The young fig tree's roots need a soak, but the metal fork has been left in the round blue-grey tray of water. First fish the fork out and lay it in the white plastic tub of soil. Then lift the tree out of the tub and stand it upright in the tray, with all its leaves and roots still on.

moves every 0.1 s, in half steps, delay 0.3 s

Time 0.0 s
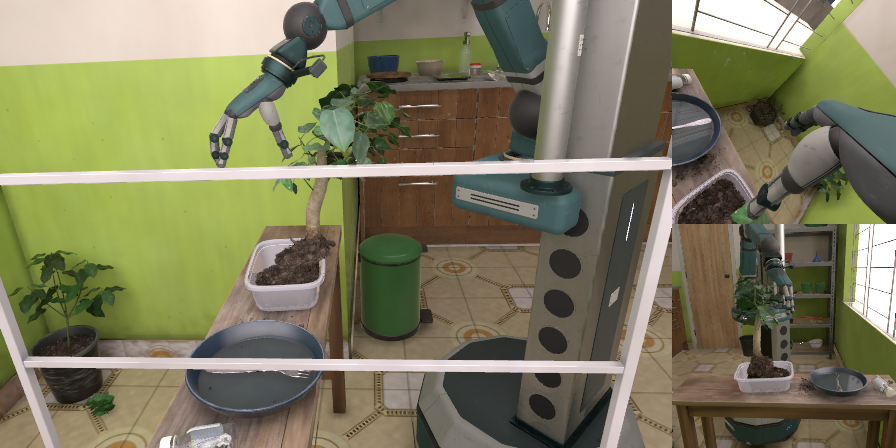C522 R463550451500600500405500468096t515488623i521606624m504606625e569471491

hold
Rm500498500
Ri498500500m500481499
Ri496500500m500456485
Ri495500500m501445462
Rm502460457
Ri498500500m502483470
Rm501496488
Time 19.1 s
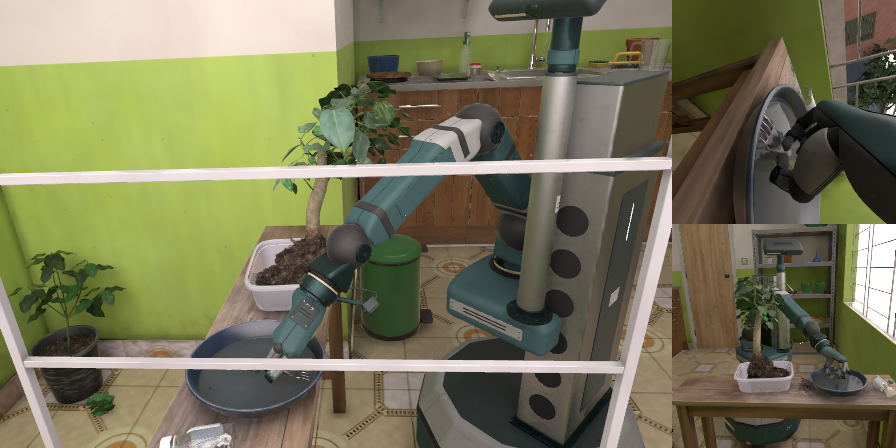C522 R469626400449585511465491407000t517536605i519556607m506544564e567547472

R498450502481504514500t501506498i500495498
R496456502485504511500t500504499i500498500
R496468502489502509500t500503499
R498484502t500503498
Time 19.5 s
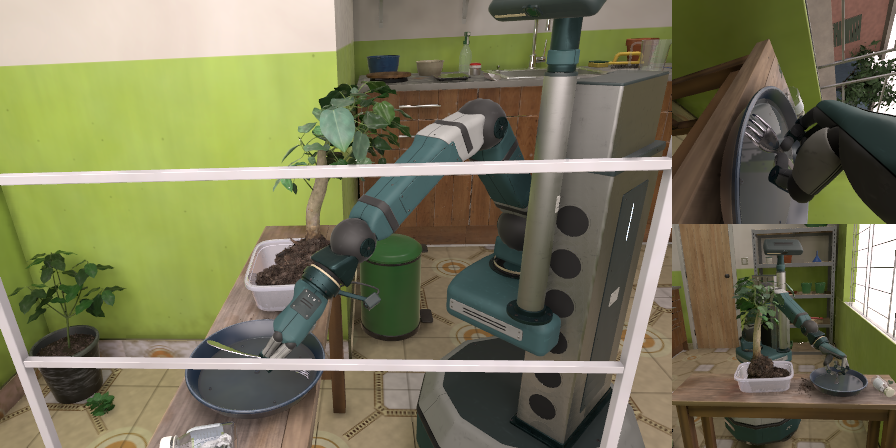C522 R469620400444583506464483408000t518535606i519555607m506544564e570545475

Rm500500501
Rt500504498
hold
hold
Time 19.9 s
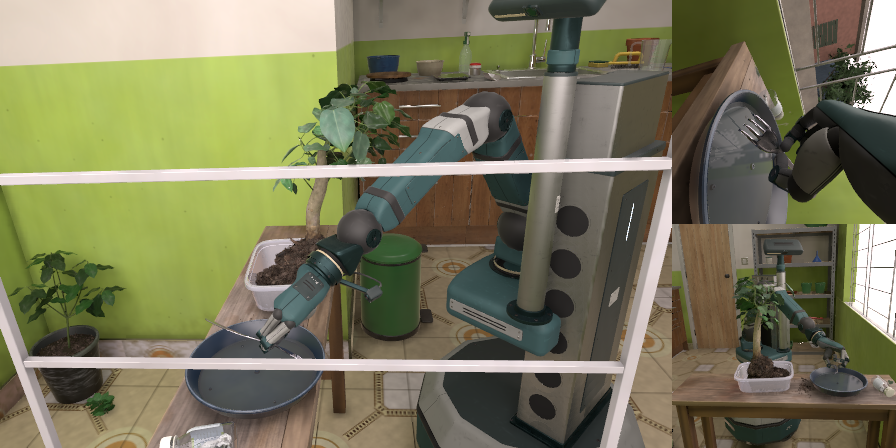C522 R468613400439579500464473411000t517535606i519555607m506544564e572542477

hold
hold
hold
hold
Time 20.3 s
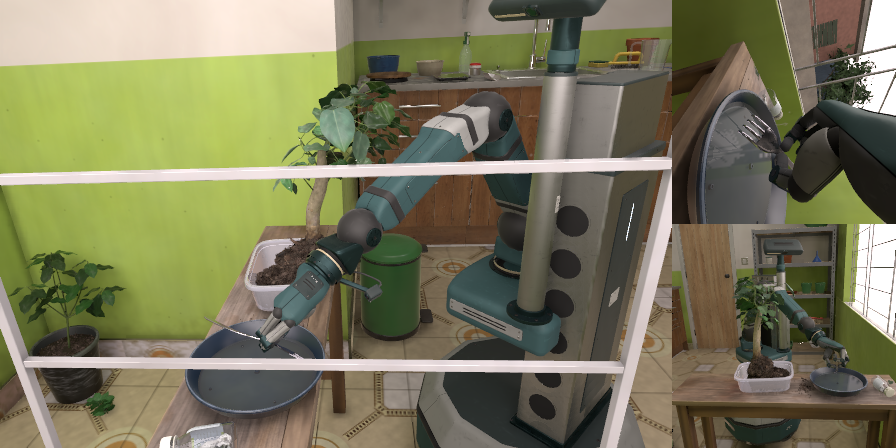C522 R468613400439579500464473411000t517536606i519555607m506544565e572542477

hold
hold
hold
hold
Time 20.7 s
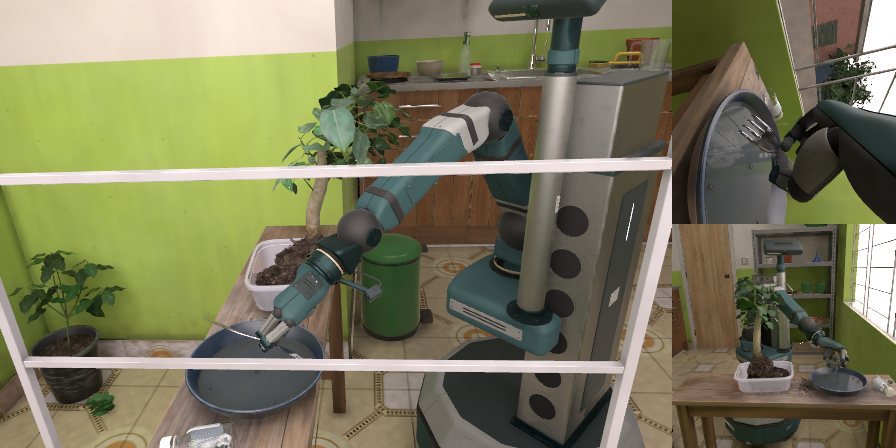C522 R468613400439579500464473411000t517536606i519555607m506544565e572542477

hold
hold
hold
hold
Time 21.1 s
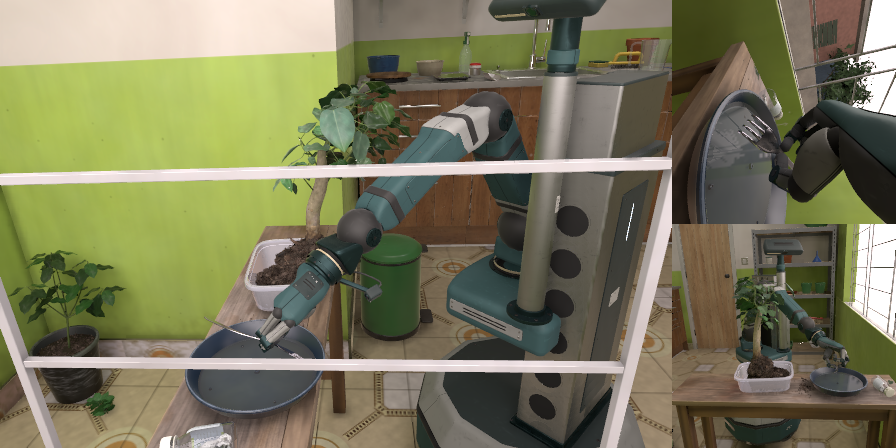C522 R468613400439579500464473411000t517536606i519555607m506544565e572542477

hold
hold
R502498502498500500500
R506496518495502507500
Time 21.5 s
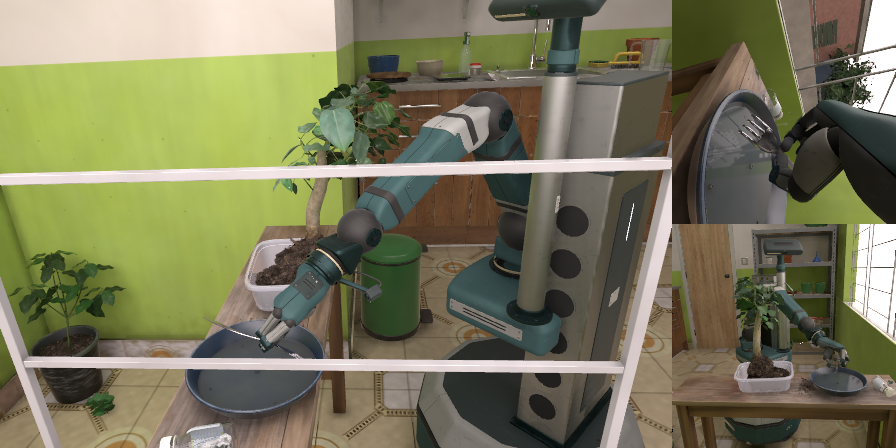C522 R468613400439579500464473411000t517536606i519555607m506544565e572542477

R511492535491504511500
R517490555487506517500
R518486567486508519500
R519482577484510520500t500505497i500498500
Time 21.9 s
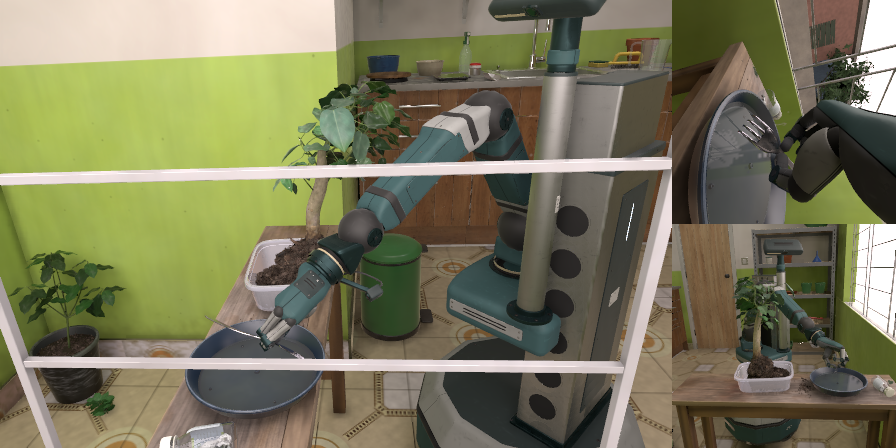C522 R469613402438578499464471411000t517536606i519555607m506544565e573541478

R515482581481512518500
R511482583479514514500
R507482584479516510500m500500501
R504482586478516506500t501505497i501496498
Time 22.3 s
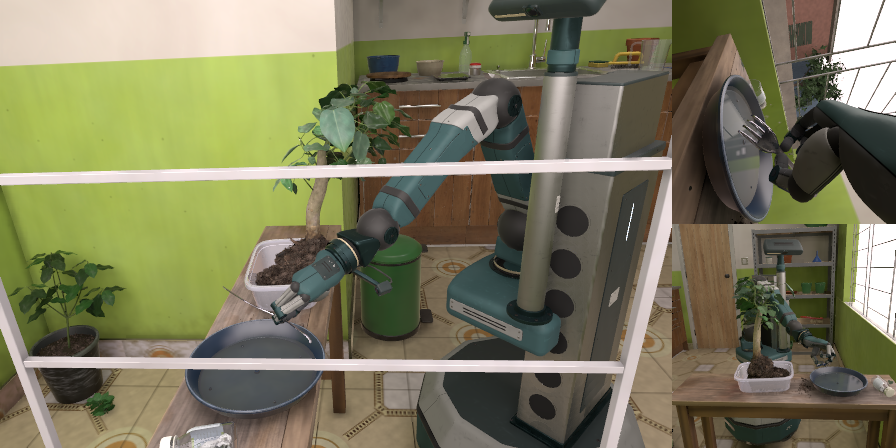C522 R472610414428569495464457417000t517536606i519555607m506544565e580536485

R502484586476518502500t501504498i501497499m500500502
R495488585474520498500
R491490583473520494500
R491494575475518492500t500504498
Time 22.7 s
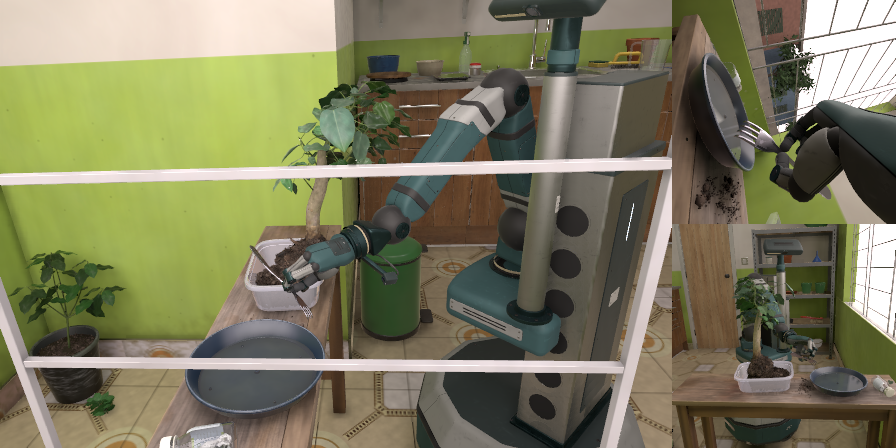C522 R475606431422562493460442429000t517537606i519555608m506544566e586533492

R492496565477516494500t501503499i500496498
R492498549484512495500
R493498533488508497500
R496498518m500500499
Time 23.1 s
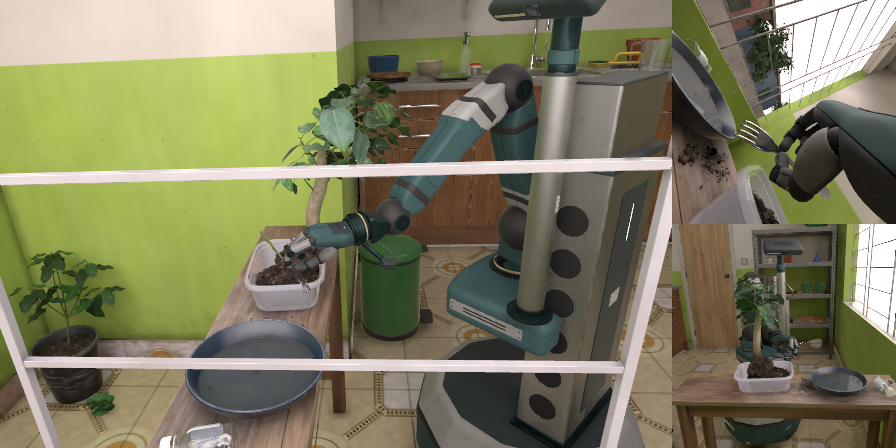C522 R474603448423563491450431448000t517537606i519555608m506544567e589531497

hold
Rm500500499
Rm500500499
hold
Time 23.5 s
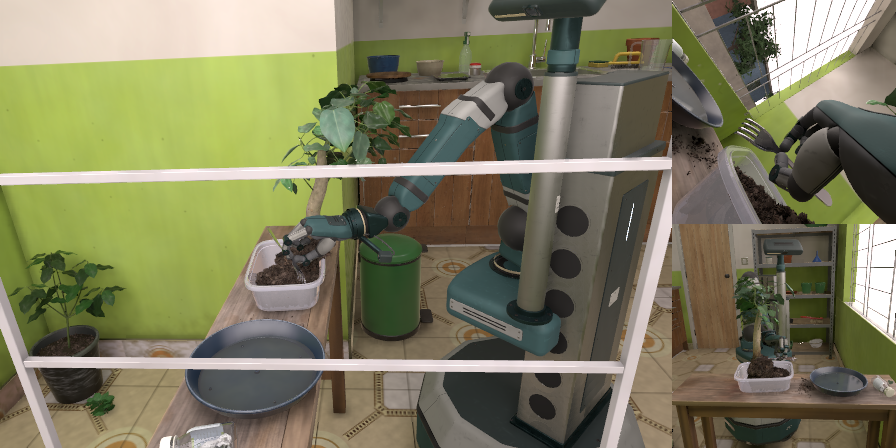C522 R473603455424564490445428458000t518536606i519555608m506544567e590531498

hold
hold
hold
hold
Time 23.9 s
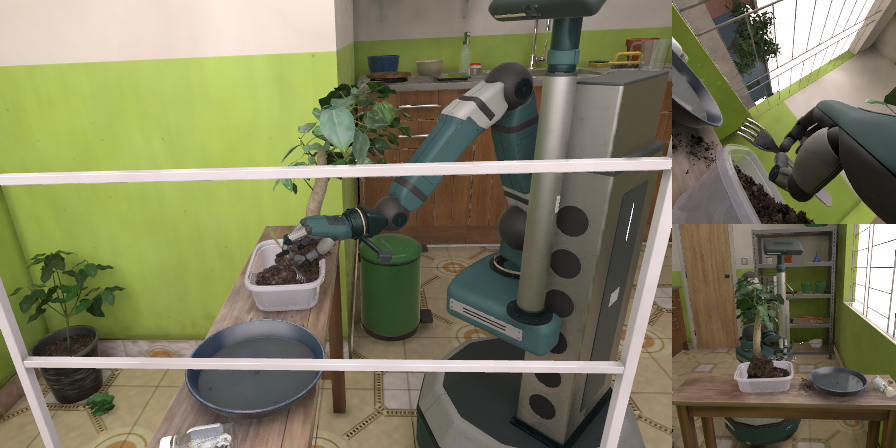C522 R473603455424564490445428458000t518536606i519555608m507544566e590531498

hold
hold
hold
hold
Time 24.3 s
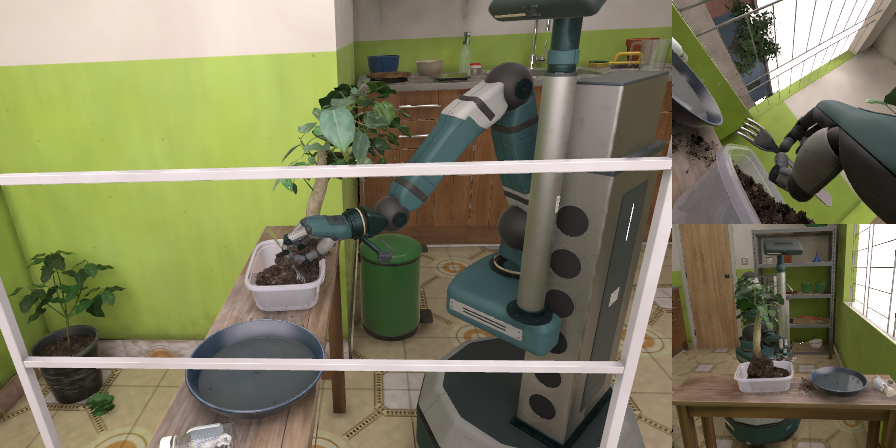C522 R473603455424564490445428458000t518536606i519555608m507544566e590531498

hold
hold
hold
hold
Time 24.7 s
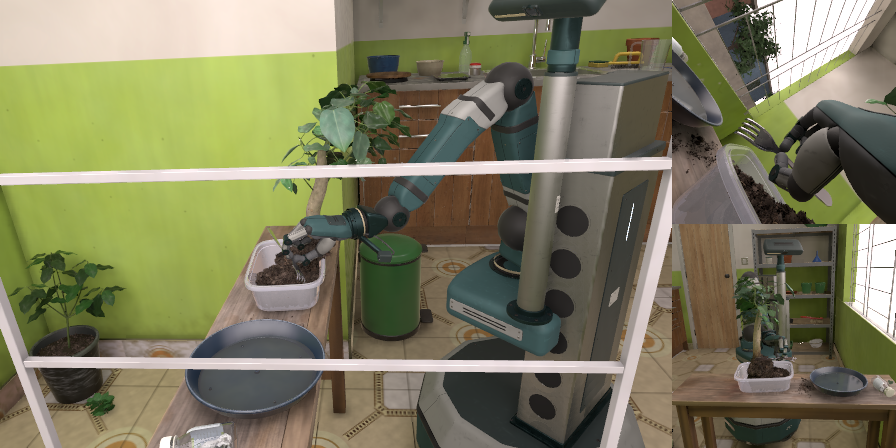C522 R473603455424564490445428458000t518536606i519555608m507544566e590531498

hold
hold
hold
hold
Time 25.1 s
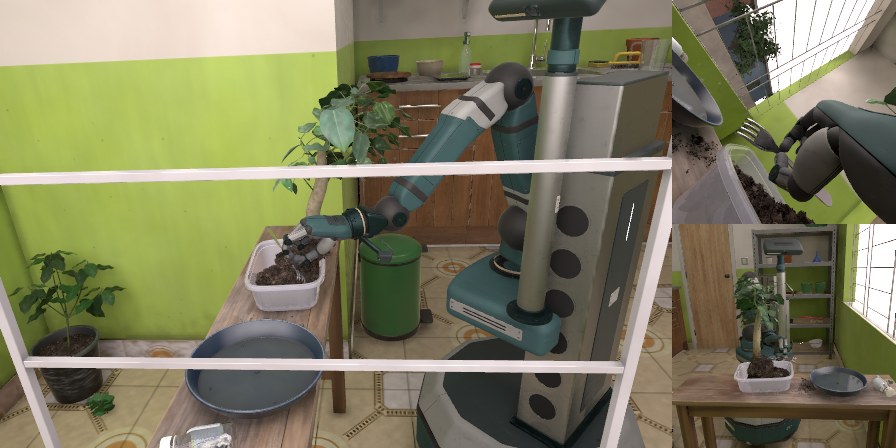C522 R473603455424564490445428458000t518536606i519555608m507544566e590531498

hold
Rt499504498
hold
hold
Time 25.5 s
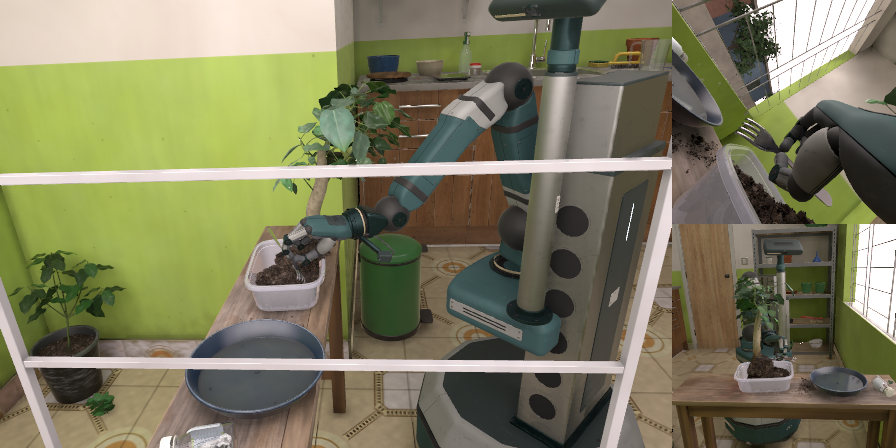C522 R473603455424564490445428458000t518536606i519555608m507544566e590531498

hold
hold
hold
hold
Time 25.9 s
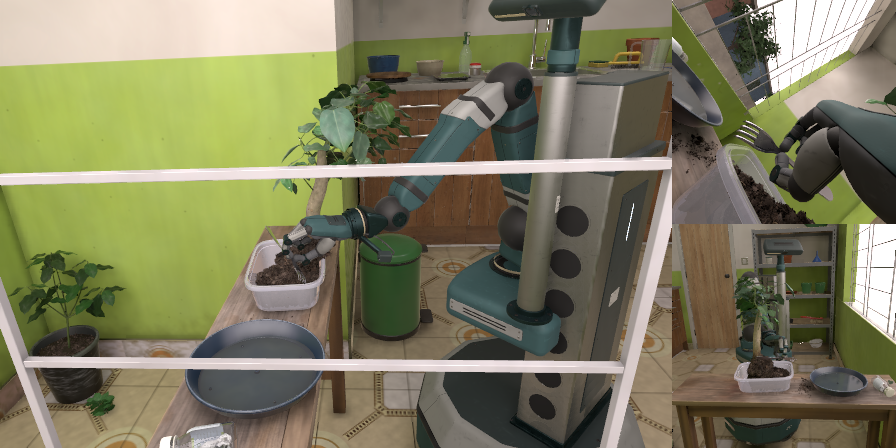C522 R473603455424564490445428458000t517536606i519555608m507544566e590531498

hold
hold
hold
hold
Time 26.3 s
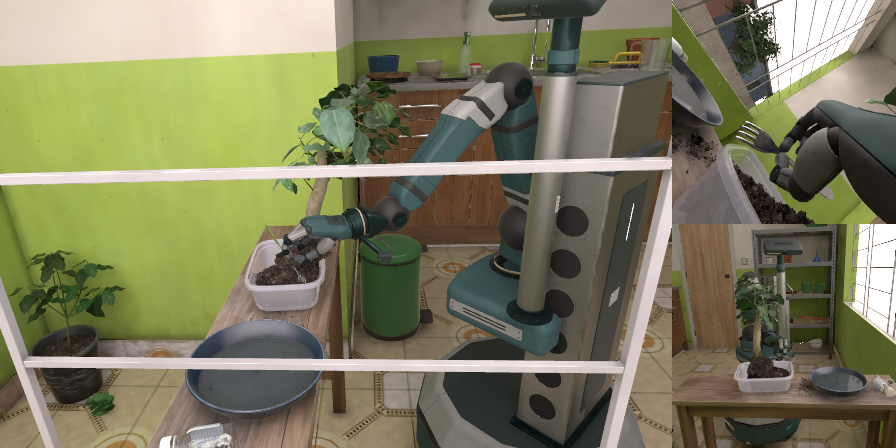C522 R473603455424564490445428458000t517536606i519555608m507544566e590531498

hold
hold
hold
hold
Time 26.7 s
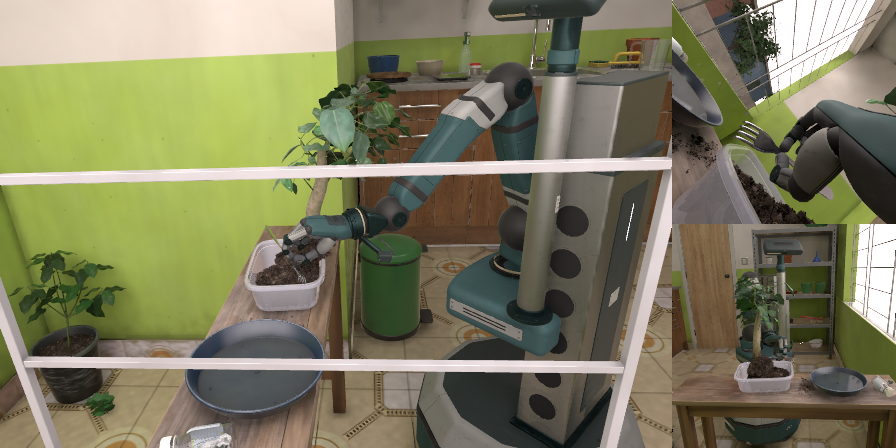C522 R473603455424564490445428458000t517536606i519555608m507544566e590531498

hold
hold
hold
hold
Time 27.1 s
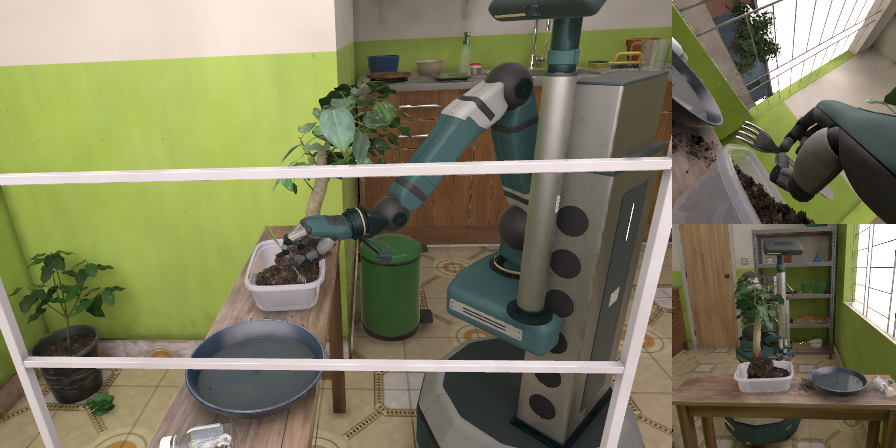C522 R473603455424564490445428458000t517536606i519555608m507544566e590531498

hold
hold
hold
hold
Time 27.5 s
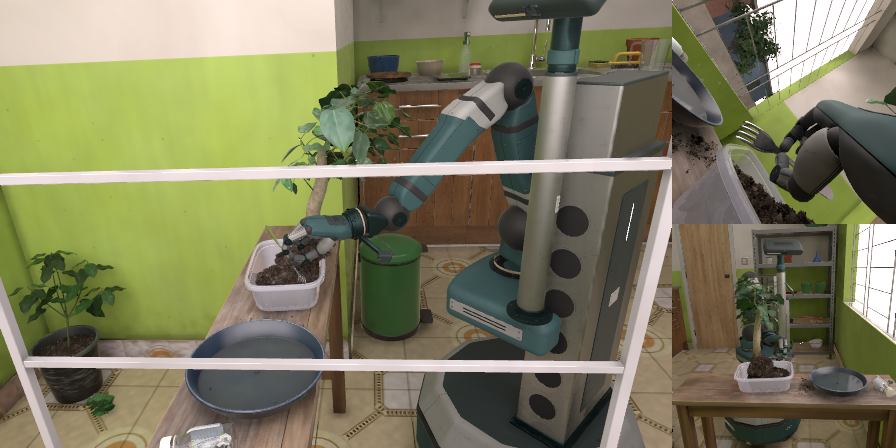C522 R473603455424564490445428458000t517536606i519555608m507544566e590531498

hold
hold
hold
hold
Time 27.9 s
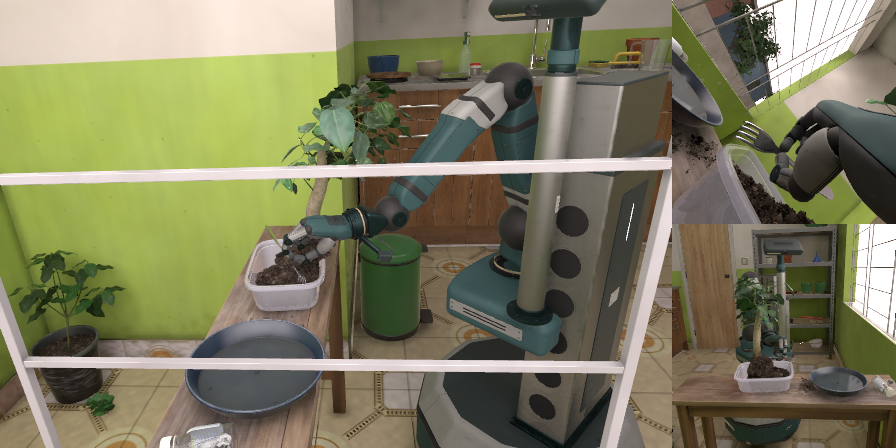C522 R473603455424564490445428458000t517536606i519555608m507544566e590531498

hold
hold
hold
hold
